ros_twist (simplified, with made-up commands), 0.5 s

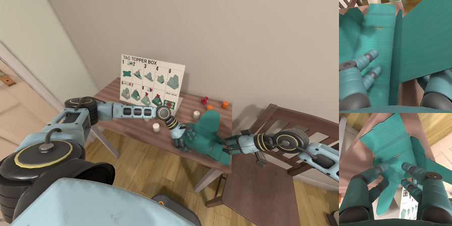R 457 -85 79, 9 58 -81, -82 50 27, 21, tips 19 -19 131, 19 19 131, -19 19 131, -19 -21 131. L 409 69 28, -4 -72 -69, -100 7 -1, 60, tips 19 38 131, 19 -38 131, -19 -36 131, -19 38 131. Base. Head 27 48. Camera 119 36 569, 59 31 -74, 46 -89 0

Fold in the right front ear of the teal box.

right_twist: {linear: {x: -0.088, y: 0.010, z: -0.010}, angular: {x: 0.04, y: 0.41, z: -0.59}}
right_gripper: {position: 0.003}
right_thumb: {thumb_x: 0.000, thumb_y: 0.016, thumb_z: 0.000}
right_index: {index_x: 0.000, index_y: -0.014, index_z: 0.000}
right_middle: {middle_x: 0.000, middle_y: -0.014, middle_z: 0.000}
right_ring: {ring_x: 0.000, ring_y: 0.011, ring_z: 0.002}
left_twist: {linear: {x: -0.001, y: 0.000, z: 0.000}, angular: {x: 0.00, y: 0.00, z: 0.00}}
left_gripper: {position: 0.060}
left_thumb: {thumb_x: 0.000, thumb_y: 0.000, thumb_z: 0.000}
left_index: {index_x: 0.000, index_y: 0.000, index_z: 0.000}
left_middle: {middle_x: 0.000, middle_y: -0.004, middle_z: -0.002}
left_ring: {ring_x: 0.000, ring_y: 0.000, ring_z: 0.000}
cmd_vel: {linear: {x: 0.000, y: 0.000}, angular: {z: 0.000}}
head: {pan: 0.00, tilt: 0.00}
